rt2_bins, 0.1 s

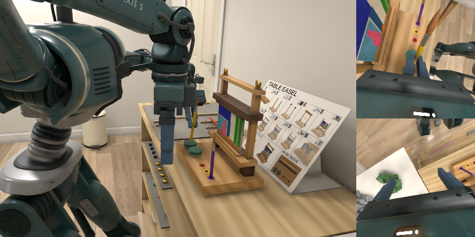R 302 -264 266, 0 0 -100, 0 100 0, 110. L 378 168 145, 16 -57 -81, -97 -26 0, 8. Base. Camera 313 -747 483, 1 94 -33, 100 0 4

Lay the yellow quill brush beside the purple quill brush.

0 128 128 128 128 128 128 0 134 109 126 120 126 128 255 128 128 128
